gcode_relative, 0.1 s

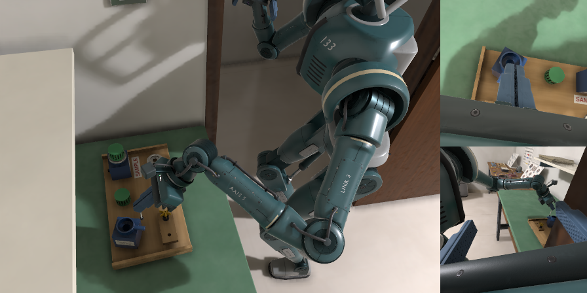R 291 -131 382, -3 100 -7, 93 5 35, 110. L 547 391 158, 66 19 -72, 27 -96 -1, 1. Base. Camera 378 843 918, -1 -65 -76, -100 -4 5

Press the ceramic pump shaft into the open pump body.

T2 G91 G1 X7.7 Y1.9 Z-0.9 A-0.5 B0.0 C0.0 S0.0
